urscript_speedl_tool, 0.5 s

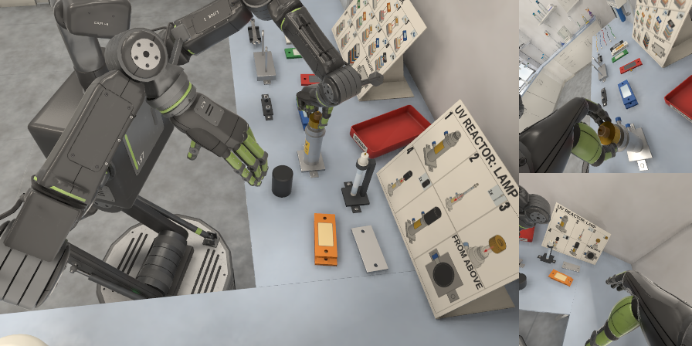R -55 521 440, 0 100 0, 97 0 -25, 96, tips 15 -12 123, 21 106 124, 4 106 125, -13 107 122, -28 104 102. L 150 763 789, 0 100 -1, 35 -1 -94, 34, tips 15 -22 124, 24 -70 126, 6 -70 125, -10 -43 56, -22 -42 51. Base. Camera 937, 0 78 62, 100 0 0

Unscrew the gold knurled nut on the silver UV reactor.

speedl(in_tool([0.001, 0.000, 0.000, 0.00, 0.00, 0.00]), a=5) # right
rq_move(0) # right
set_thumb([0.000, 0.000, 0.000]) # right
set_index([0.000, 0.000, 0.000]) # right
set_middle([0.000, 0.000, 0.000]) # right
set_ring([0.000, 0.000, 0.000]) # right
set_little([0.000, 0.000, 0.000]) # right
speedl(in_tool([0.000, -0.001, -0.001, 0.01, 0.00, 0.00]), a=5) # left
rq_move(155) # left
set_thumb([-0.004, 0.047, 0.010]) # left
set_index([0.005, -0.031, 0.006]) # left
set_middle([0.000, -0.024, 0.005]) # left
set_ring([0.000, 0.000, 0.000]) # left
set_little([0.000, 0.000, 0.000]) # left
set_base([0.000, 0.000, 0.000])
